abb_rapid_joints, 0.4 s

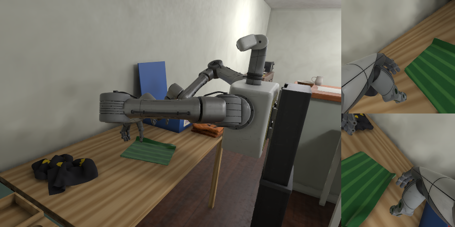R joints 88 65 -104 125 51 -51 79, 599 -172 916, -14 -3 -99, 95 29 -14, 65, tips 12 10 134, 25 92 136, 7 91 135, -11 92 131. L joints 77 55 -88 128 48 -78 102, 581 117 915, -13 -1 -99, -99 -8 13, 66, tips 12 -10 134, 24 -91 136, 6 -92 135, -11 -92 131. Torso joints 698. Base. Camera -95 1010 1426, 44 -84 -31, -87 -49 7
T_ROB_R: MoveAbsJ [87.7,64.8,-103.7,124.8,50.7,-50.8,79.1], vmax, fine, tool0;
T_ROB_R: g_MoveTo 64.9;
T_ROB_R: Set_thumb [12.0,10.4,133.9];
T_ROB_R: Set_index [25.3,91.6,135.5];
T_ROB_R: Set_middle [6.5,91.5,135.2];
T_ROB_R: Set_ring [-11.4,91.7,131.2];
T_ROB_L: MoveAbsJ [77.5,54.5,-88.0,127.6,48.4,-78.5,101.6], vmax, fine, tool0;
T_ROB_L: g_MoveTo 65.5;
T_ROB_L: Set_thumb [11.9,-9.8,134.3];
T_ROB_L: Set_index [24.5,-91.5,135.6];
T_ROB_L: Set_middle [6.3,-91.6,135.1];
T_ROB_L: Set_ring [-11.5,-92.2,131.2];
Set_torso [697.6];
Set_base [0.0,0.0,0.0];

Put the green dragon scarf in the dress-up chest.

T_ROB_R: MoveAbsJ [83.8,61.8,-103.0,123.9,43.3,-51.3,82.6], vmax, fine, tool0;
T_ROB_R: Set_thumb [12.5,11.3,133.9];
T_ROB_R: Set_index [25.3,91.8,135.5];
T_ROB_R: Set_middle [6.5,90.6,135.3];
T_ROB_R: Set_ring [-11.3,91.0,131.2];
T_ROB_L: MoveAbsJ [75.2,50.3,-89.6,128.3,42.6,-82.2,107.6], vmax, fine, tool0;
T_ROB_L: g_MoveTo 65.4;
T_ROB_L: Set_thumb [12.0,-9.8,133.9];
T_ROB_L: Set_index [24.5,-91.6,135.6];
T_ROB_L: Set_middle [6.3,-91.4,135.1];
T_ROB_L: Set_ring [-11.4,-92.3,131.2];
Set_base [0.0,0.2,0.0];
